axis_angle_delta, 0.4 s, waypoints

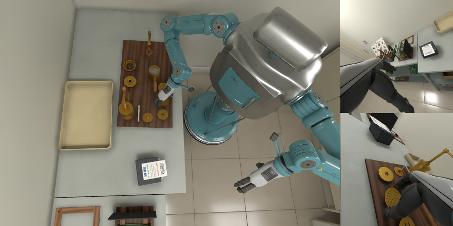R 406 -222 26, 1 0 -100, 100 -7 1, 56, tips 15 10 124, 21 81 125, 4 81 126. L 441 279 337, 0 0 -100, -100 0 0, 96, tips 15 12 123, 21 -106 124, 4 -106 125. Base. Camera 725 49 1142, -25 -17 -95, -76 65 9

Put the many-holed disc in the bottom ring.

right position: 0.0 0.0 0.3; gripper: 5.3; thumb: 0.0 0.2 0.0; index: 0.0 -0.1 0.0; middle: 0.0 -0.1 0.0
